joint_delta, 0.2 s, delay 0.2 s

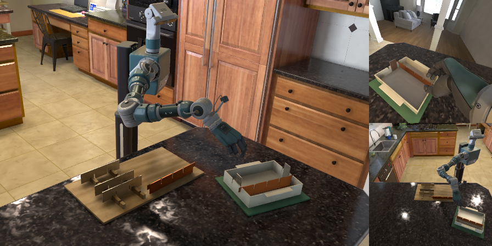R joints 48 75 -28 78 71 -57 37, 608 -538 1092, 34 27 -90, 81 -57 14, 20, tips 15 29 125, 23 64 126, 7 65 125, -10 40 66, -22 39 60. Torso joints 709. Base. Camera 722 -1817 1804, -23 87 -43, 96 28 6

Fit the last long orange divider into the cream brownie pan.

R576631329560641565398501t500499500m500500500r500500500l500499499 B500500500
